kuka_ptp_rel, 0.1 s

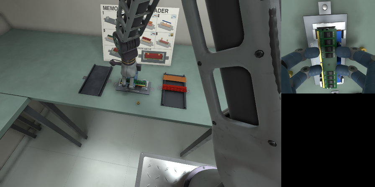R joints -38 37 110 -4 30 43, 699 328 34, 6 0 -100, 100 -3 6, 25, tips 18 -21 131, 18 20 130, -18 21 130, -18 -19 131. Torso joints 435. Camera 272 203 546, 58 10 -81, 17 -98 0

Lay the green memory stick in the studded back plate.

PTP_REL {A1 0.03, A2 0.21, A3 0.07, A4 -0.03, A5 -0.27, A6 0.01}
GRIP(10.0)
